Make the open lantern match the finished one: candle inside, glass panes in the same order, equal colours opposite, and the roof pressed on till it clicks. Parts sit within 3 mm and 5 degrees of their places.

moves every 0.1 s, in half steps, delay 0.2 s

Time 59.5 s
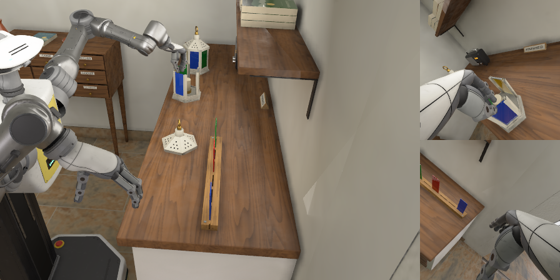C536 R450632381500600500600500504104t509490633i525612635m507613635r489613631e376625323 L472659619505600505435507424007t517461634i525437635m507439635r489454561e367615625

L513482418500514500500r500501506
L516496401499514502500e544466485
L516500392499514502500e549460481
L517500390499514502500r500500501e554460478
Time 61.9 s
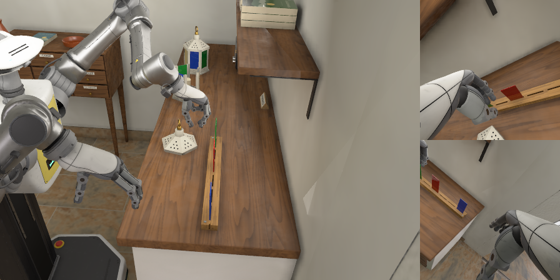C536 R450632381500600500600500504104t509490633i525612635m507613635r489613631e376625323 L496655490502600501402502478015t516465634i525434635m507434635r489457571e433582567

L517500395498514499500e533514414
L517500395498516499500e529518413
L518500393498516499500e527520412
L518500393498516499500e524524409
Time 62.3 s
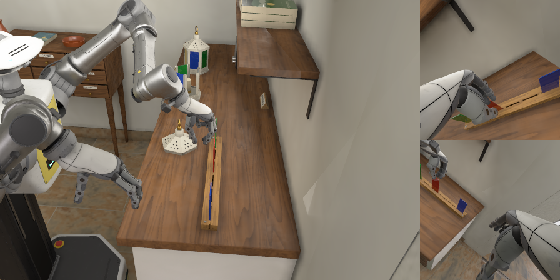C536 R450632381500600500600500504104t509490633i525612635m507613635r489613631e376625324 L500656467501600501401501489015t516465634i525434635m507434635r489457571e440583548

L517500395498514499500e519528410
L518500393498514499500e514532406
L517508403498514499500e512536412
L514524421499512498500e512540429
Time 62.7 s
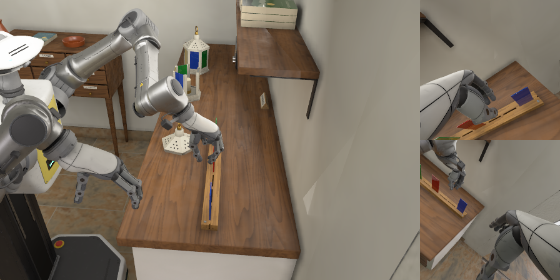C536 R450632381500600500600500503104t509490633i525612635m507613635r489613631e376625324 L504656444500600501400500500015t516465634i525434635m507434635r489457571e445588529

L508534448499508498500e512538451
L505536476e510528474
L501526496
L499510504
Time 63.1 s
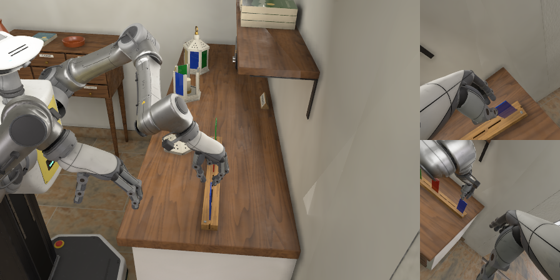C536 R450632381500600500600500504104t509490633i525612635m507613635r489613631e376625324 L506662428499600501400499507015t516465634i525434635m507434635r489457571e447595514

hold
hold
hold
hold
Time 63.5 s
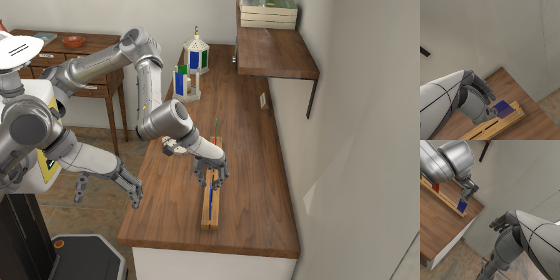C536 R450632381500600500600500504104t509490633i525612635m507613635r489613631e376625324 L507665428500600500400500507015t516465634i525434635m507434635r489457571e448597513

hold
L498498506
hold
L498498506
hold
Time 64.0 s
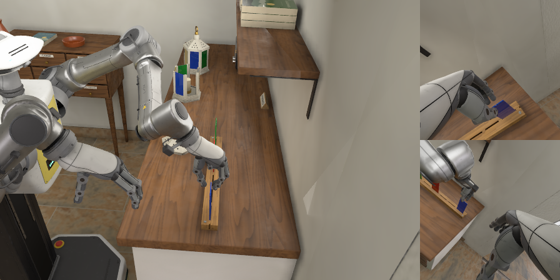C536 R450632381500600500600500504104t509490633i525612635m507613635r489613631e376625324 L507665428500600500400500507015t516465634i525434635m507434635r489457571e448597513

hold
L498510501500502500500t500498500i500501500m500502500
L500524500t501495500i500505500m500505500
L500530500t501495500m500505500
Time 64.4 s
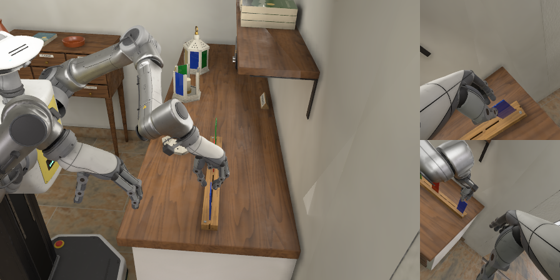C536 R450632381500600500600500504104t509490633i525612635m507613635r489613631e376625324 L507665429500600500400500507015t516465634i525434635m507434635r489457571e448597514

L499524502t501495500i500505500m500505500
L497514503498500499500t501496500i500505500m500505500
Lt501496500i500505500m500505500
Lt501496500i500505500m500505500
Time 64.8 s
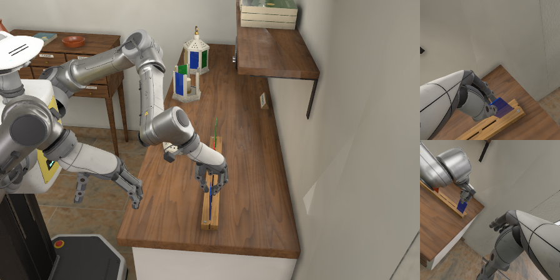C536 R450632381500600500600500504104t509490633i525612635m507613635r489613631e376625324 L507671428500600500400500508004t517459634i525439636m507440636r489457571e449600514

Lt500494498i499502499m500502498
L498498501t501488495i499505497m500505496r500500497
Lt502482493i498507496m499507495
Lt501484494r500500497
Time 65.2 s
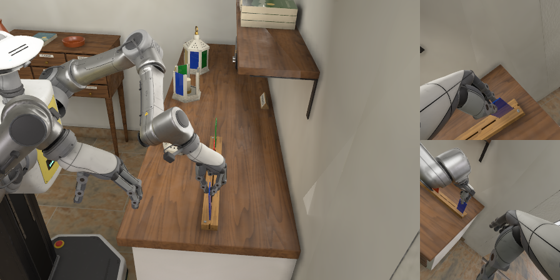C536 R450632381500600500600500504104t509490633i525612635m507613635r489613631e376625324 L507671429500600500400500508000t517458635i526442636m507442636r489457571e450600514

Lt501484494i498508497m499508496r500500497
Lt501484494r500500497
Lt501484494r500500497
L498494501t501484494r500499497
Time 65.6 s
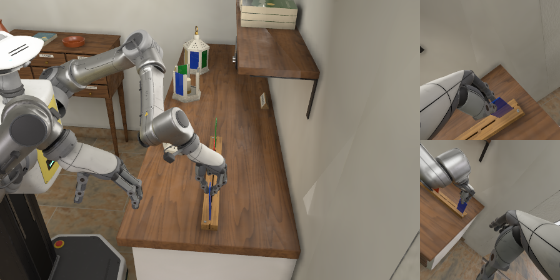C536 R450632381500600500600500504104t509490633i525612635m507613635r489613631e376625324 L507671428500600500400500508000t517456634i525442635m507442635r489457567e450600514

L498474501t501484494r500499497
L498450501t501484494r500499497
L497420503500496500500t501484494r500499498e479468492
L497398503500492500500t501484494r500499498e473458486
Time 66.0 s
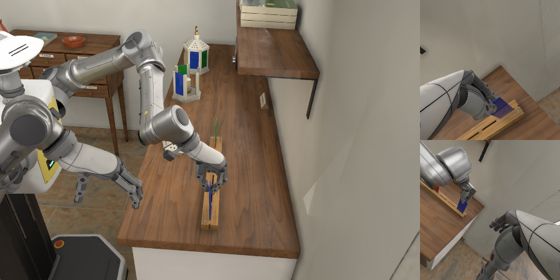C536 R450632381500600500600500504104t509490633i525612635m507613635r489613631e376625324 L507668428500600500400500508000t517456634i526442635m507442635r489456563e449599514

L495384503501488498500t501485494m499507497r500498499e470458481
L495384509501486498500t501485494e470460481
L496396530500484500500t501485494e471460498
L494410557500484500500t501485494
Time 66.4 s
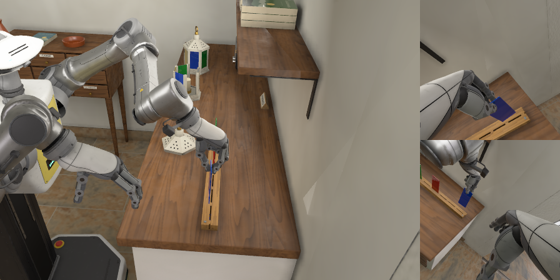C536 R450632381500600500600500504104t509490633i525612635m507613635r489613631e376625324 L507647429501600500400501502000t517456634i526442635m506442635r489454560e444591513

L492440587501484498500t501485494
L488468607502484499500t501485494
L490490616502484501500t501485494e491476585
L490498618502486501500t500485494e488480588
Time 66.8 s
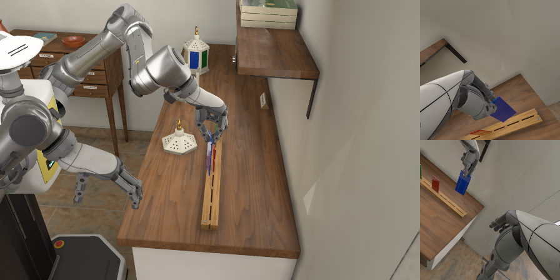C536 R450632381500600501600500504104t509490633i525612635m507613635r489613631e376625324 L506631441502600499401502490000t517456634i526442635m506442635r489453561e439582519

L490502618500486500500t500485495e485486589
L488502617500486500500t500485495i498509497e483490589
L488500617502486501500t500485494e480494586
L489502620502486501500t500485494e478498583
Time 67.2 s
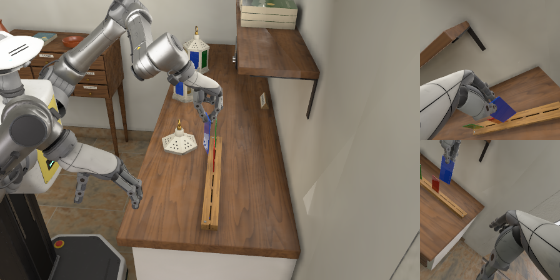C536 R450632381500600501600500504104t509490633i525612635m507613635r489613631e376625323 L504631465502600499402502480000t517456634i526442635m506442635r489453561e436577539

L490502618502486501500t500485494e477502583
L490502618502486501500t500485494e473504582
L490502618502486501500t500485494e469506579
L490502618502486501500t500485494e467508578
